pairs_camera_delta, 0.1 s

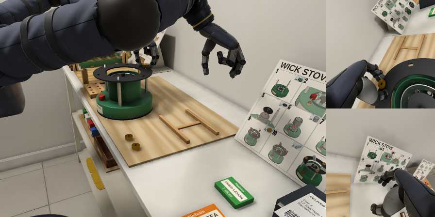R 158 -104 721, -2 90 44, 99 7 -11, 56, tips 15 11 124, 24 82 125, 6 82 126, -10 40 66, -21 39 60. L -70 -181 1049, -1 90 43, -99 -7 12, 28, tips 16 -25 124, 24 -68 125, 6 -69 125, -10 -41 61, -22 -40 55. Base. Camera 479, 2 -90 -43

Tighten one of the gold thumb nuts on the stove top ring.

R: position x=+0 y=+0 z=+0 thumb thumb_x=+0 thumb_y=+0 thumb_z=+0 index index_x=+0 index_y=+0 index_z=+0 middle middle_x=+0 middle_y=+0 middle_z=+0 little little_x=+0 little_y=+0 little_z=+0 | L: position x=+1 y=+0 z=-1 rotation rx=+0.3 ry=-17.6 rz=-8.5 grip=-1 thumb thumb_x=+0 thumb_y=+0 thumb_z=+0 index index_x=+0 index_y=+0 index_z=+0 ring ring_x=+0 ring_y=+1 ring_z=+3 little little_x=+1 little_y=+2 little_z=+3 | base forward=+0 left=+0 turn_left=+0.0
